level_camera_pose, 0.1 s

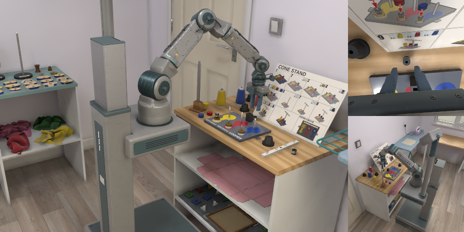R 420 693 1756, -2 100 0, 54 1 -84, 34. Base. Camera 1524, 0 39 92, 100 -1 0
R605673689498600500554501416034 B500500500

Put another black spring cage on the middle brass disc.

R606678689499600500554501416034
